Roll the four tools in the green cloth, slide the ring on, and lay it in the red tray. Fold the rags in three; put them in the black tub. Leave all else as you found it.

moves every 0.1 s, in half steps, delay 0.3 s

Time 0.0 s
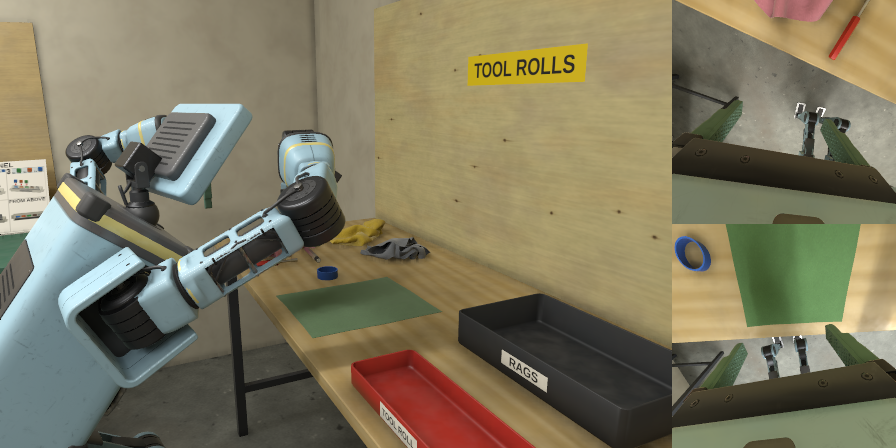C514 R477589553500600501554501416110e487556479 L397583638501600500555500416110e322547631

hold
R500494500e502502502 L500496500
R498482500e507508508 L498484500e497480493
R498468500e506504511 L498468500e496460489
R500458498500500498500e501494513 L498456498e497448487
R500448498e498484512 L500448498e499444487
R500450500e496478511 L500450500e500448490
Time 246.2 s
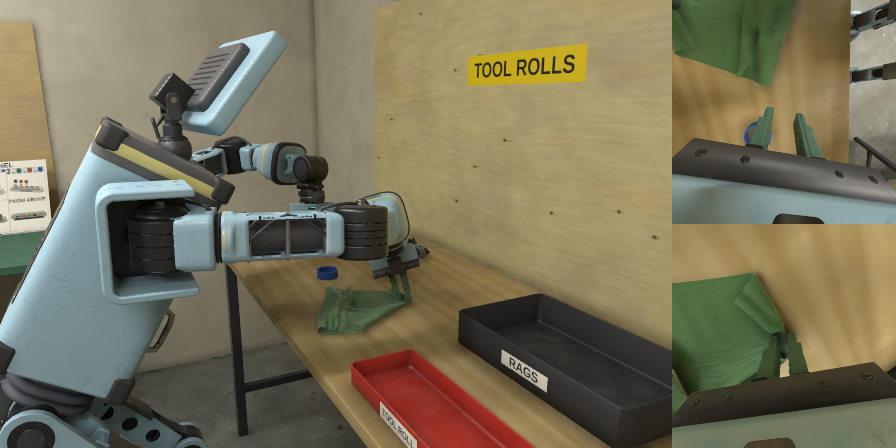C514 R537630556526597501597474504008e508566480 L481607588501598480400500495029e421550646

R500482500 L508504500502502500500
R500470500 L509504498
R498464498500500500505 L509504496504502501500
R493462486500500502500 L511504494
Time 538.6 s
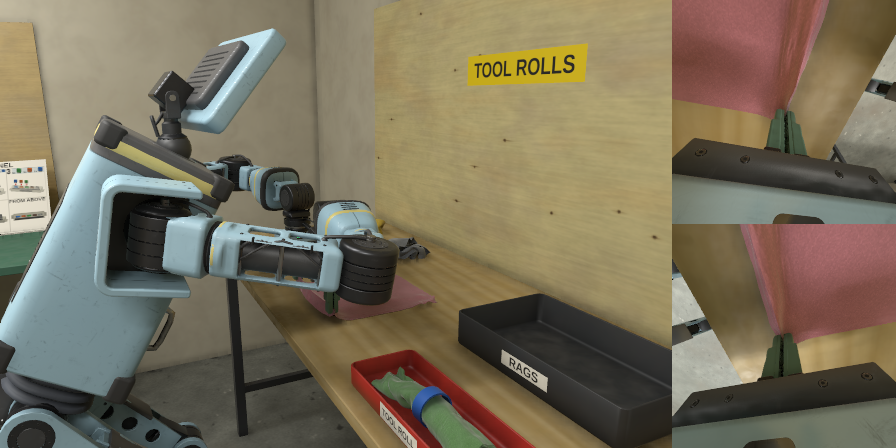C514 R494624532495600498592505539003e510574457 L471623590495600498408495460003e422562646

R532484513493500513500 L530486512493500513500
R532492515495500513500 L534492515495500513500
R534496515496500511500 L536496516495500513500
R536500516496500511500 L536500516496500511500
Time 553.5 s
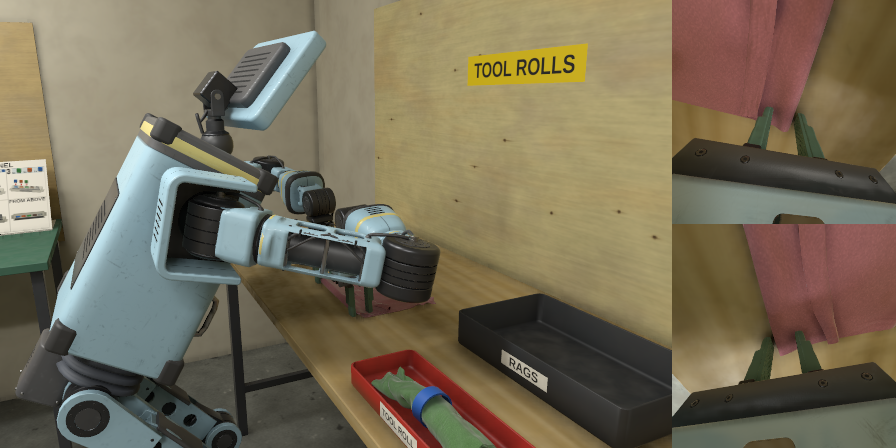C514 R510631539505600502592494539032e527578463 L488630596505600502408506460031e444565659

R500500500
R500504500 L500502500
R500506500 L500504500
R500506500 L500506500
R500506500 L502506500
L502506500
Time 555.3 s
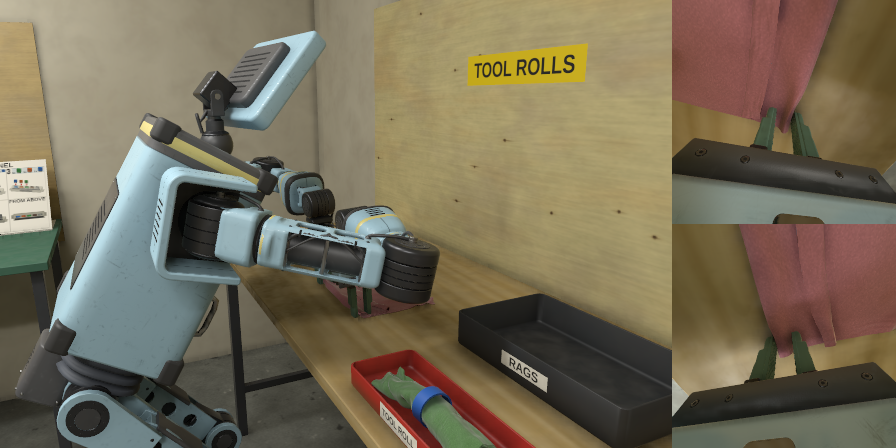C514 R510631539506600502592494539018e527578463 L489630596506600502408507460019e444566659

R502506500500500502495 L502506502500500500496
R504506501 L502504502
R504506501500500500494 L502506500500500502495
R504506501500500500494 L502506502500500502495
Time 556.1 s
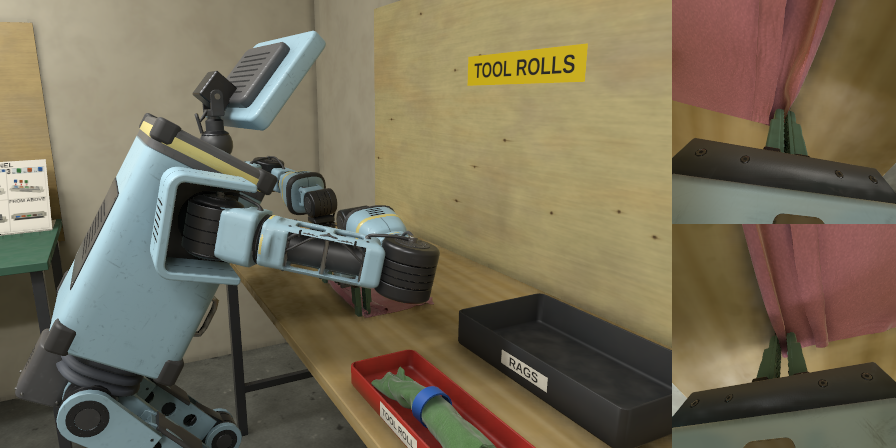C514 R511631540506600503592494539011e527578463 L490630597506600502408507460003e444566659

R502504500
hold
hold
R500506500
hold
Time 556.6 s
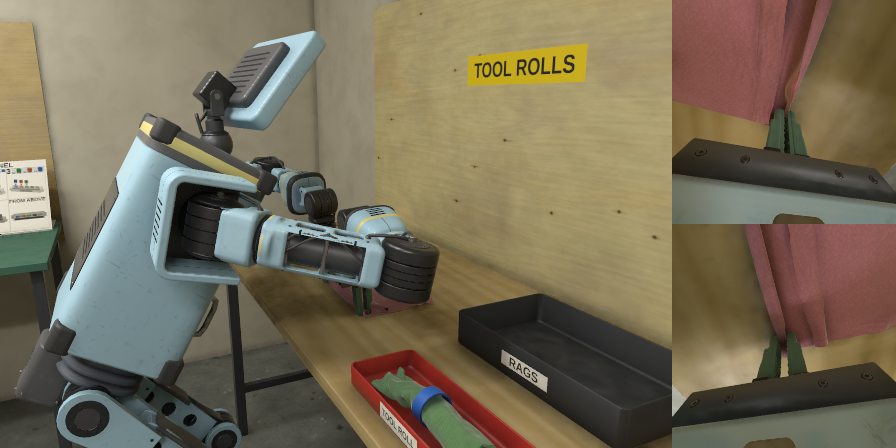C514 R512631540506600503592493539010e527578463 L490630597506600502408506460003e444566659

hold
R500496500497500504500 L502496500500500502500
R500484500497498504500 L502484500
R505470503 L505472503500502502500
R507460504500500502500 L507462504
R513456505497500504500 L513456507500500502500
R521454508 L519452508499500504500
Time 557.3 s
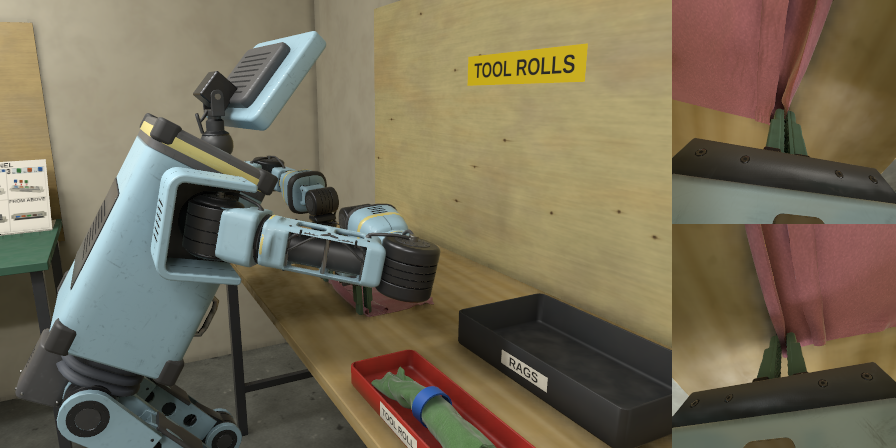C514 R512629540505600502592495540010e527576464 L490628597505600502408505461003e444564659

R526452512499500504500 L526452512499500504500
R532450513499500504500 L532452515497500504500
R536454516497500504500 L536454516497500504500
R538458516497500504500 L538458516499500506500
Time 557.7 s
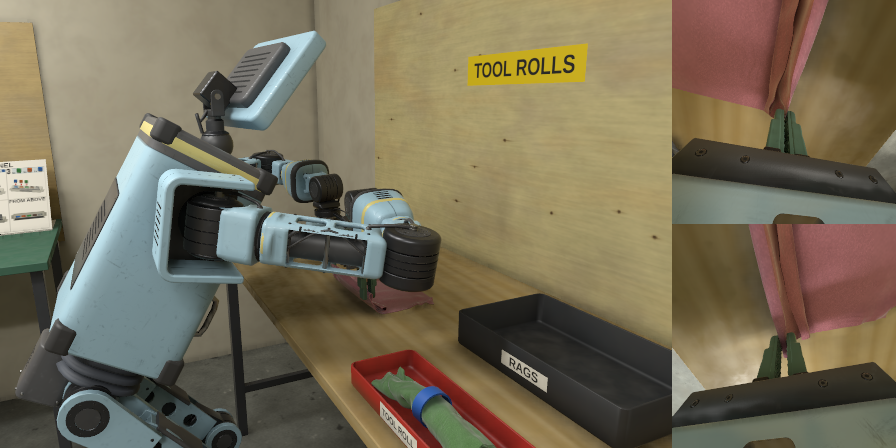C514 R515619542503600501592497540010e528571466 L494618599503600501408503461003e445559658

R536466516 L538466516e515476487
R536470516499500504500 L536472516499500504500
R534476515 L534474515
R532478513498500502500 L532478515498500502500
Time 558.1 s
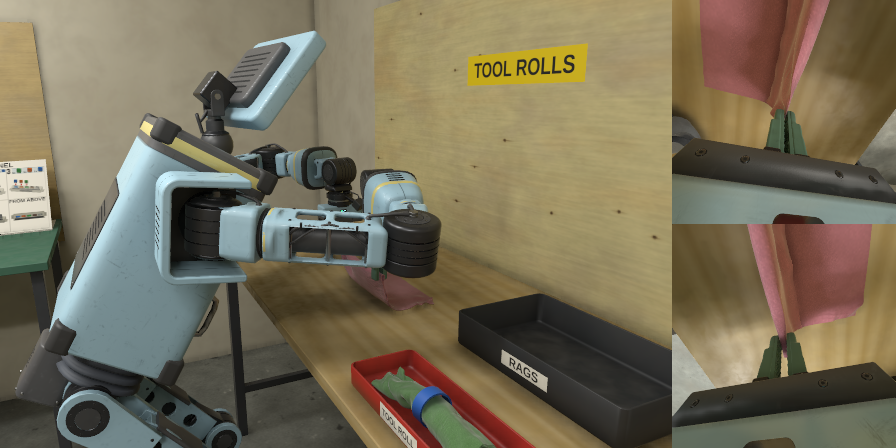C514 R524608545499600499592501540010e529567469 L502608602499600500408499461003e448555656

R526482512 L526484512498500502500
R520488510500502502500 L518490510500500502500
R513494505 L513494505
R506498501500500500500 L508496502
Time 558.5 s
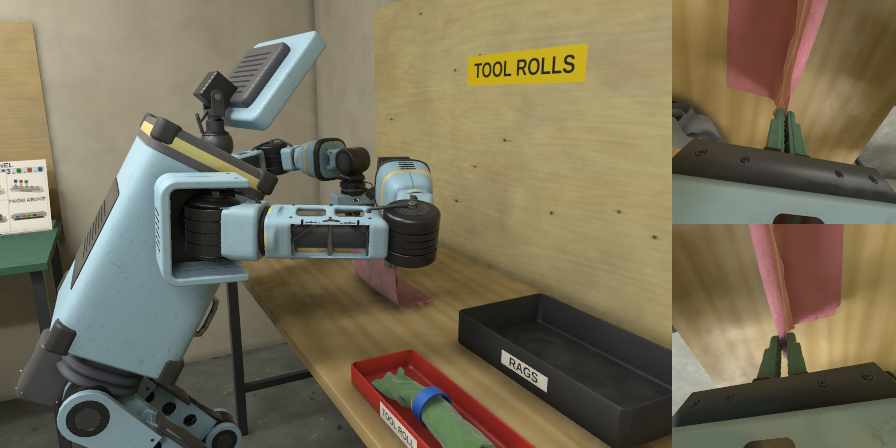C514 R530604548497600498592503540010e529564473 L509603605498600498408497461003e450553654

R502498500
hold
L500500502
hold
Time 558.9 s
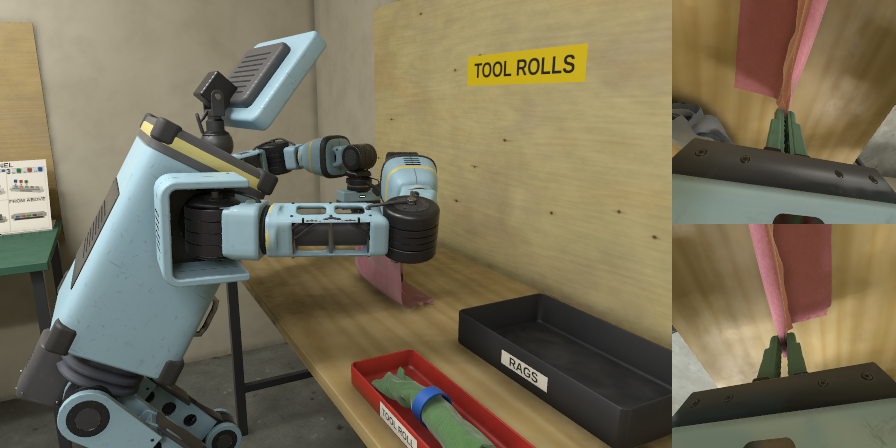C514 R532603549496600498592504540010e529564474 L511602606497600498408496461003e451553653

hold
hold
hold
hold
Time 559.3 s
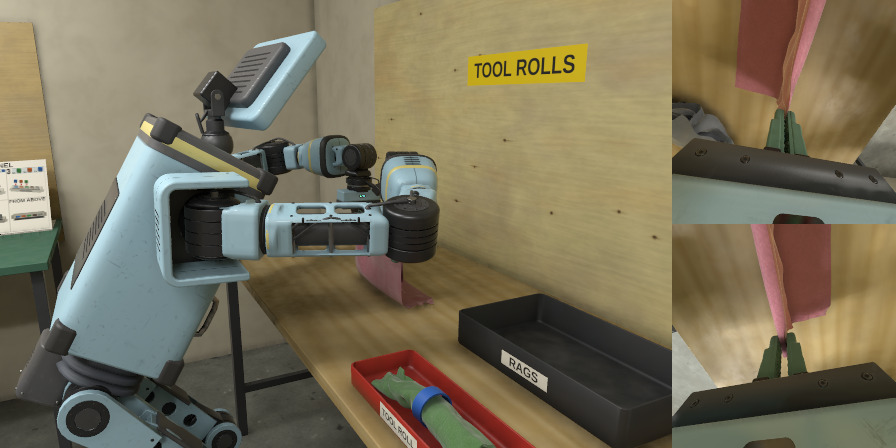C514 R532602549497600498592504540010e529563474 L511602606497600498408497461003e451553653

hold
hold
hold
R493502496e500494492 L491500496
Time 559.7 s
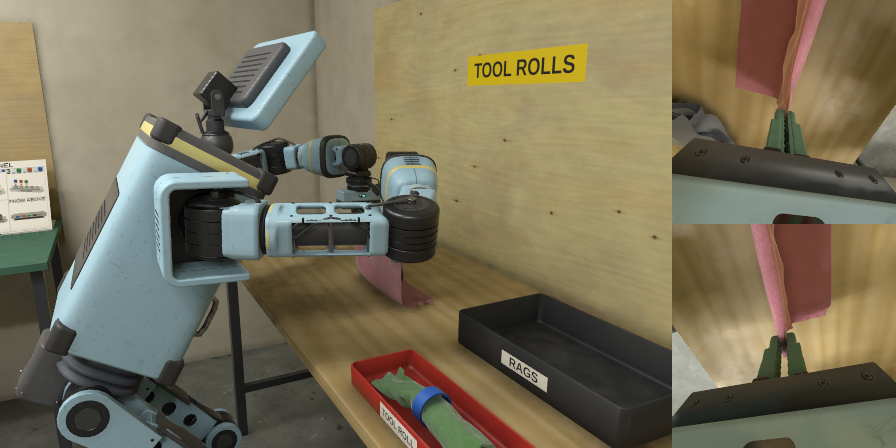C514 R532602549497600498592504540010e529563474 L511602606497600498408497461003e451553653

R481502492500500498500 L481502492500500498500
R470502488503500496500 L472504488503500496500
R464506484503500495500 L464506484503500495500
R464512484503500495500 L463510482501500494500
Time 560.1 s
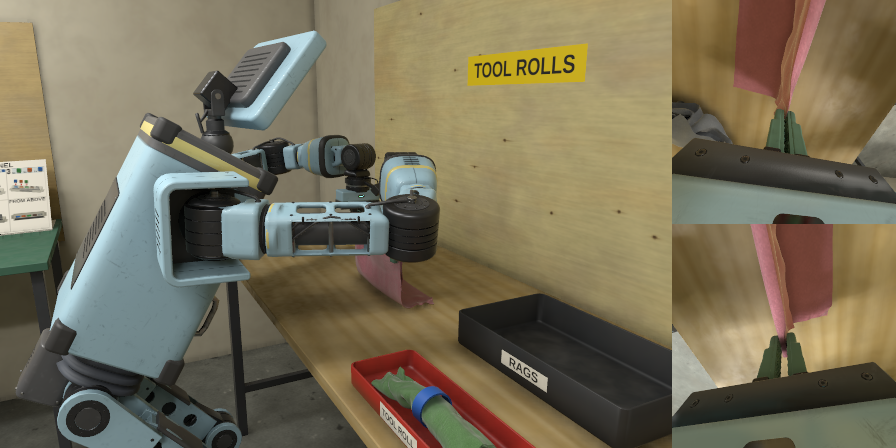C514 R531603548497600498592503540010e529563473 L509602605498600499408497461003e450553654

R462518484501500494500 L462516484501500494500
R462526484501500494500 L464526484503500495500
R464532484503500495500 L464532484503500495500e488506510
R466536485503500495500 L466536485504500493500
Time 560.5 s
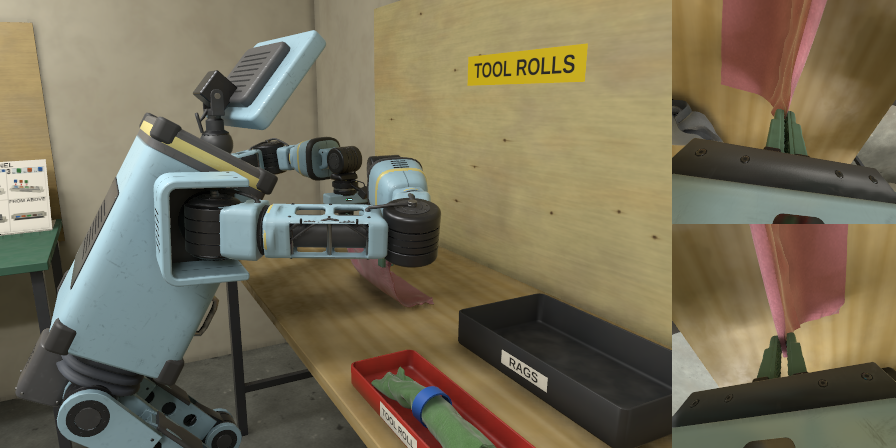C514 R523605545502600500592498540010e529564469 L501604602502600501408502461003e446554657

R468540485504500493500 L468538485504500491500
R472542488504500491500 L470542488504500491500
R476542489504500489500e497518487 L476542489502500490500
R479540492504500491500e498514489 L480540490502500490500
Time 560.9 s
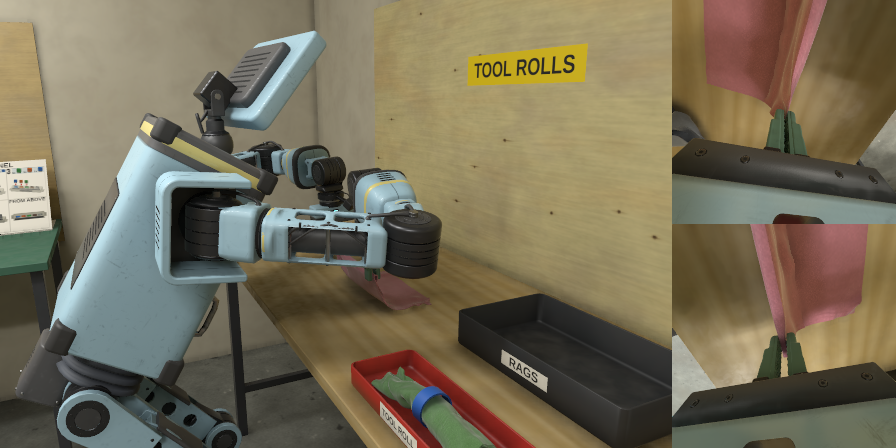C514 R515614541508600503591491540010e528569465 L493613598509600504408510461003e444556659

R481540492504500491500 L481538492504500491500
R483538492504500493500 L483538492504500491500
R487534495504500493500 L487534493504500493500
R491530496504500493500 L491530496504500493500
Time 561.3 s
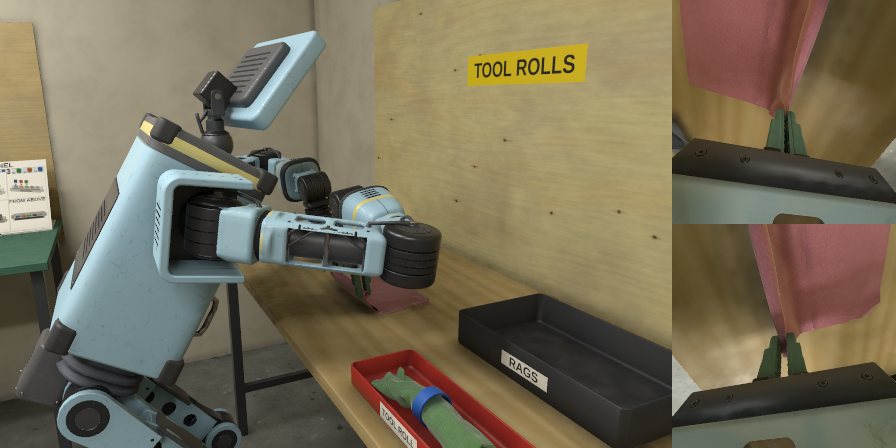C514 R511622540515599506591484539010e527573463 L489621597515599506409516461003e443561660

R493524496504500493510 L492526498504500493507
R496514497 L496514499
L498504500500500500511
R500500500499500504500 L498500500499500504500
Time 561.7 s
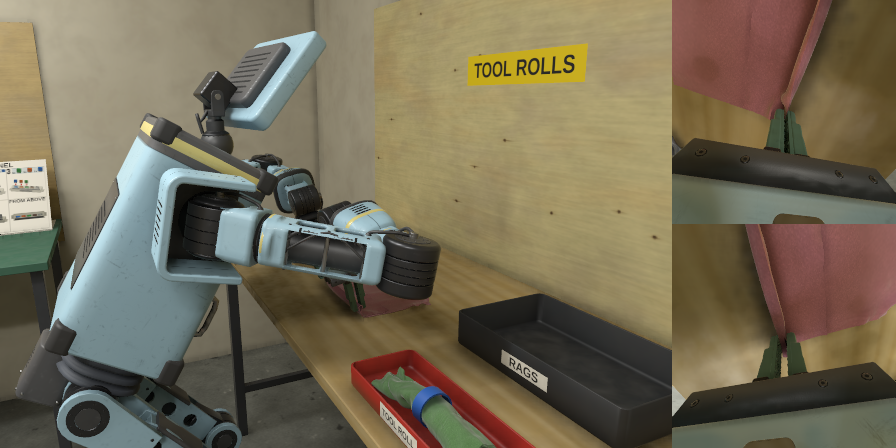C514 R508628539521597508589478539010e527577463 L487628596521597509410523462009e443565660

R498498500497500505513 L498498500497500505503
R498486500496500509500 L500486500496500509500e500484502
R498472500495500513503 L498474500495500513503
R498468500493500515500 L498466498493500515500
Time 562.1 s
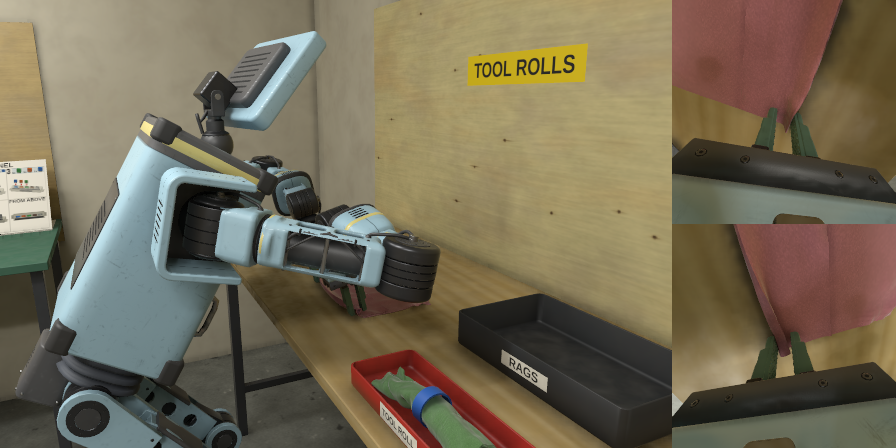C514 R508629538519598508590479539023e527577463 L486628596519598508410521462023e442565660

R498470500493500513500 L498468498493500515500
R500480500496500509500 L498482500
R500492500 L500494500
hold
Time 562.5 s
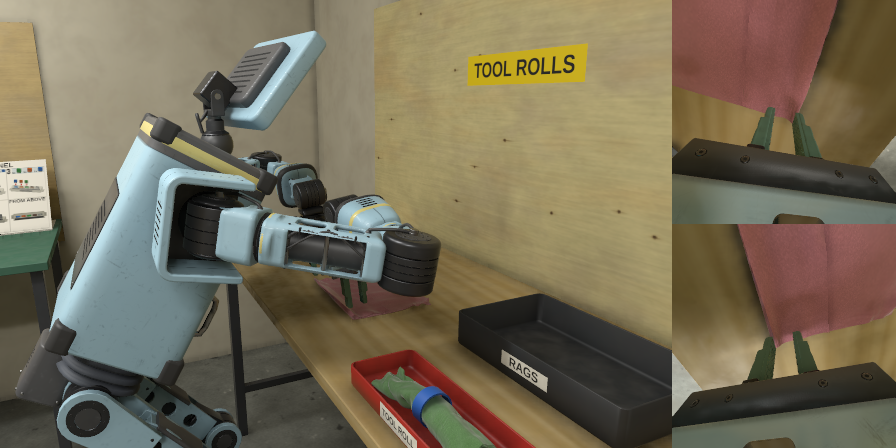C514 R508623538509600503591490539026e527574463 L486622595509600504409510461026e443561660

hold
R505500503500506500500 L505500503500494502500
R515500505500514502500 L515498507499486504500
R527498510499518504500 L526498512497482504500
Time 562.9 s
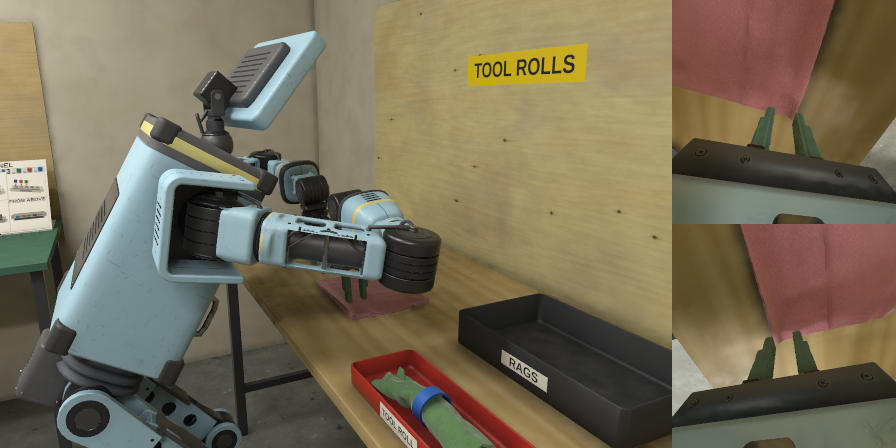C514 R508622538507600503591492540026e527573463 L486621595508600503408509461026e443561660

R536496514499520506500 L538498516497480504500
R545496520499522506500 L547496520497478505500
R553496521499524504500 L554496524497476505500
R559494522499526504500e503490517 L560496527497474504500e517494487
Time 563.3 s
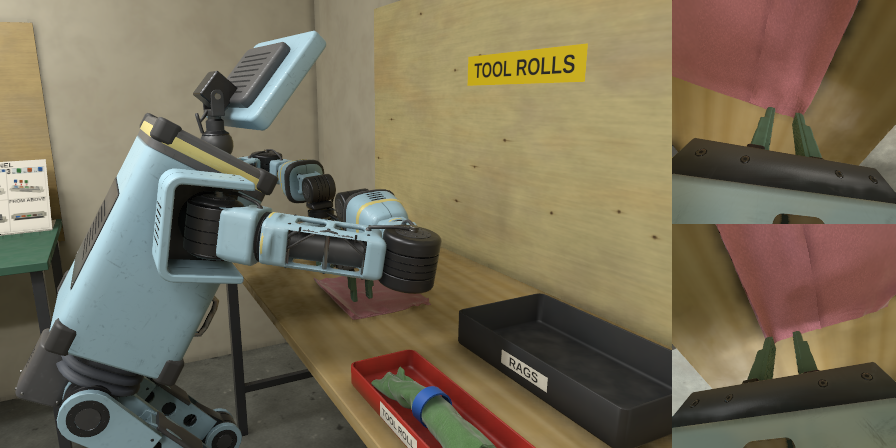C514 R513621540505600501596495528026e527573464 L491620598505600502414506450026e444561659

R562494525499526504500e504488521 L562496527498474502500
R562494525499526504500 L562496527500474502500
R559498522499526504500 L560498527499474504500
R555496522500526502500 L556498524498474502500
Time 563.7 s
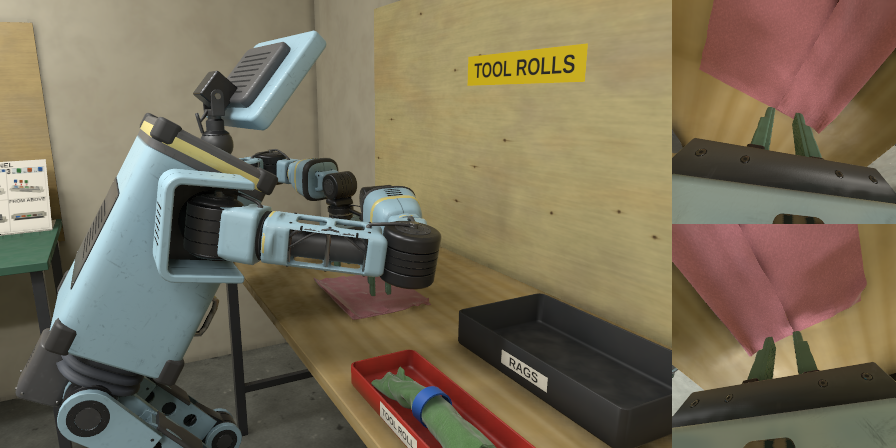C514 R525620545502600500600498509026e528572468 L504619603502600500425501434026e448560656

R551498521500526500500 L552500523500474500500
R547504520500524500500 L548504522500476500500
R545512518502524500500 L547510520500476500500e521500480
R541518517502524498500 L547518520500474498500
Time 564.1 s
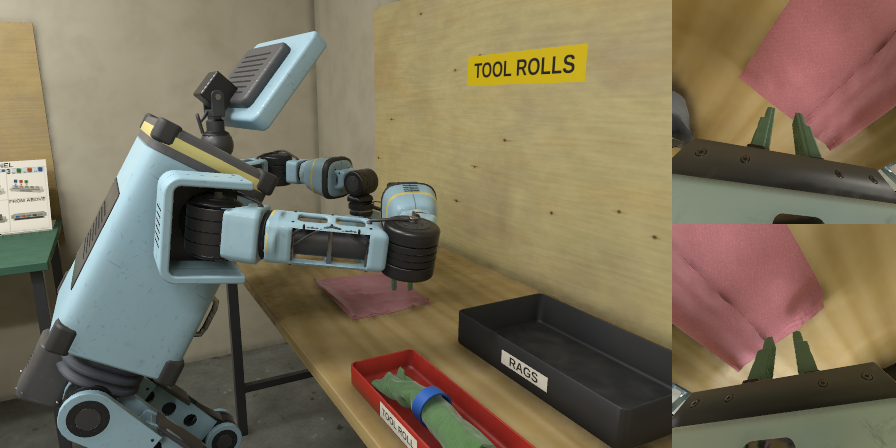C514 R537619550499600499599501490026e528572474 L516619609500600500439499421026e453561652

R540522514500526498500 L543522519502474498500
R530520512500524500500 L534522515500478500500
R521514508500518500500 L522516511500482500500
R511506504500510500500 L511506504
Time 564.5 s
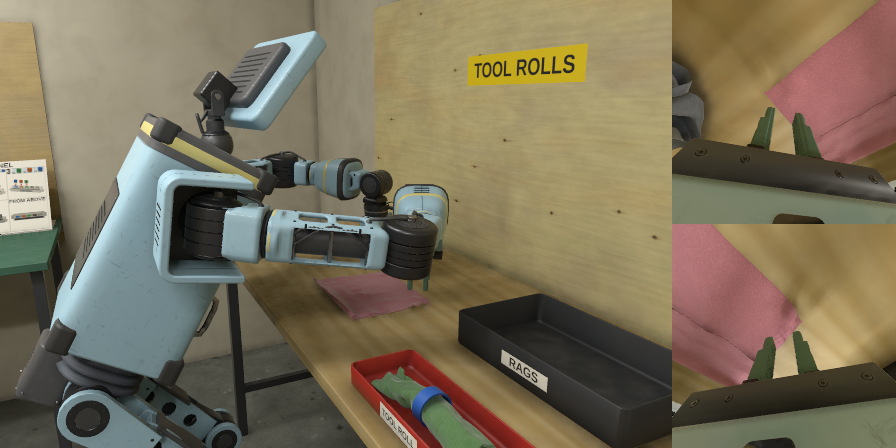C514 R546623553499600500596501471026e528573478 L526622613500600500455500411026e457563647

hold
R500500500 L500500500
hold
R500502500 L500502500
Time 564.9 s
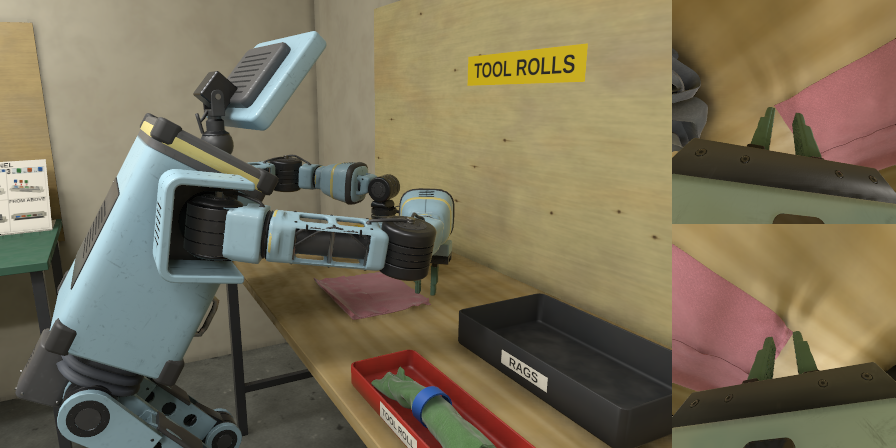C514 R549625555499600500593501463026e528574480 L529624614500600500462500407026e459564645

R500508498 L500508500
R499516496 L502516500
R499522496 L502522498500498500500
R498522498 L502522498
R498518498 L500518498
